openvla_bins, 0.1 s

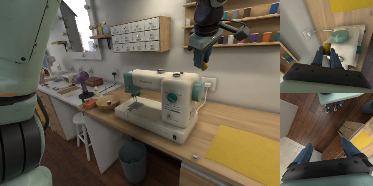R 103 -15 -170, 9 92 39, -14 -37 92, 94. L 224 -115 461, 27 53 80, -77 62 -15, 25. Camera 422, -9 -92 -39

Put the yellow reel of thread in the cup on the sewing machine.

128 128 128 128 128 128 255 119 124 134 135 134 139 0
